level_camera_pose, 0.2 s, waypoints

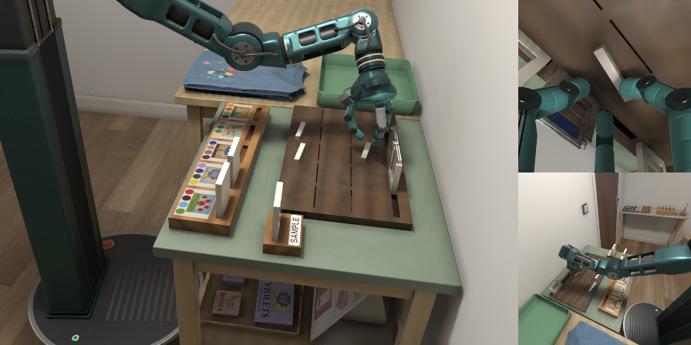R 282 577 1018, 13 99 -5, -17 7 98, 34, tips 0 -25 153, 22 13 152, -22 12 153. Base. Camera 649, 2 56 83, 100 -3 0
R570644504513599495483507598034t500500500i500500500m500500500 B500500500

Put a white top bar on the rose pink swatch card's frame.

R570651505514599495483507598034i501500500
